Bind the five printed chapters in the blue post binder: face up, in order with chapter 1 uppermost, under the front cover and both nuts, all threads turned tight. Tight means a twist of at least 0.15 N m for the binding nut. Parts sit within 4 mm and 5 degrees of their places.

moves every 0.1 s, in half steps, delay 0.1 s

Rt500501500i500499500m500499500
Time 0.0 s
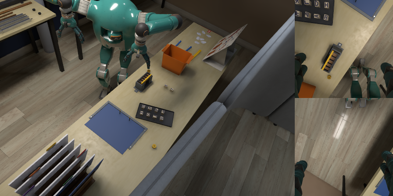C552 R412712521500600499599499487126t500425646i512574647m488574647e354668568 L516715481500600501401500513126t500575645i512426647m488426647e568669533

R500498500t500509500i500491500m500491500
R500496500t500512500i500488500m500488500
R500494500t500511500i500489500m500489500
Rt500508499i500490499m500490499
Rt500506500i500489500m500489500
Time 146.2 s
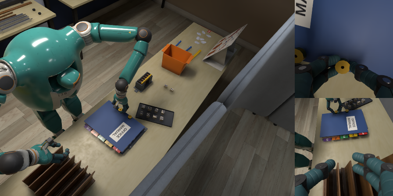C552 R440719341541573555578503438029t500476645i512523646m488523646e354717324 L497775435500600500414500551014t500516645i512486646m488484646e520671490

L504500502501620498500
L504500502501620498500t500485493i500510496m500512495
L504500500500620500500t500495498i500504499m500504499e496484489
L504500500500604500500t500501500i500499500m500499500
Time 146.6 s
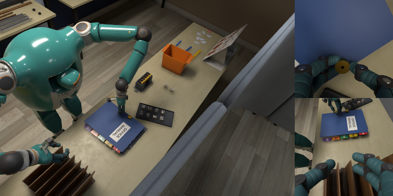C552 R440719341541573555578503438029t500476645i512523646m488523646e354717323 L497775436500600500487500599014t500516645i512485646m488484646e520668488

L503500499500520500500t500502500i500498500m500498500
L500500500500432500500t500503500i500497500m500497500
L498500499500388500500t500504500i500497500m500496500e502510505
L498500499500380500500t500505500i500495500m500496500
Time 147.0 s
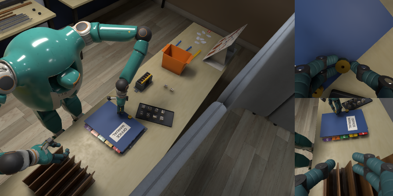C552 R440720341541573555578503438029t500476645i512523646m488523646e354717324 L497775436500600500482500598021t500519645i512481646m488481646e519667488

L496498498500380500500t500504500m500497500
L498500499499380502500m500498500
L499500497499380502500e501512507
L500500496500380500500
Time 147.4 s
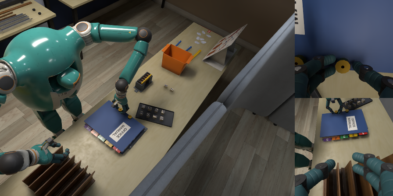C552 R440720341541573555578503438029t500476645i512523646m488523646e354717324 L497775435500600500412500547029t500524645i512478646m488478646e520670490

L500500496500380500500
L501500498500380500500e502514510
L503500499498380499500
L503500499498380499500e501510507
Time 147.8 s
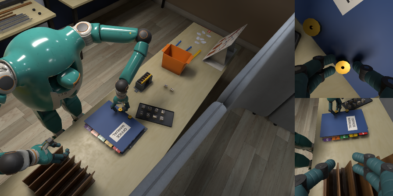C552 R440720341541573555578503438029t500476645i512523646m488523646e354717324 L497775435500600500408500461029t500524645i512477646m488477646e520673491

L503500499500380500500
L503500499500380500500
L503500499500380500500e501512512
L502500501499380502500
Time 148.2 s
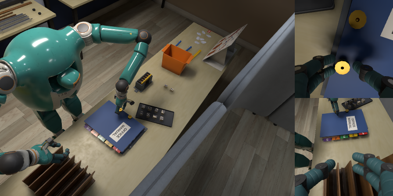C552 R440720341541573555578503438029t500476645i512523646m488523646e354717324 L497775435500600500473500404029t500524645i512477646m488477646e521676493

L502500501498380499500
L501500503500380500500e500510509
L501500503500380500500
L502500501500380500500
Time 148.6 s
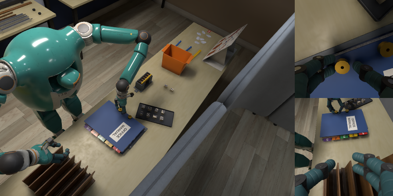C552 R440720341541573555578503438029t500476645i512523646m488523646e354717324 L498775435500600500559500419029t500524645i512477646m488477646e521679495

L501500503500382500500e500512511
L500500504498382499500
L499500502498380499500e500510511
L498502504499380502500t500496500i500504500m500504500
